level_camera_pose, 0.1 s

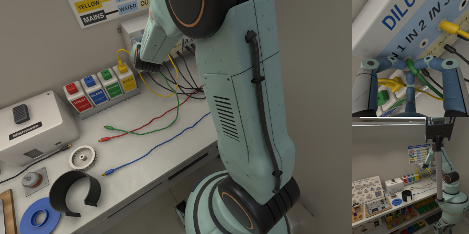R -151 474 626, -26 52 81, 52 78 -33, 18, tips 0 -17 132, 15 8 132, -15 9 132. Base. Head -32 58. Camera 695, 0 85 53, 100 0 0
R462619406474552581552578467018t500500500i500500500m500500500 B500500500 E500500

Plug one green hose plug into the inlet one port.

R462619407474552581552578467024t500497501i503503500m497501500
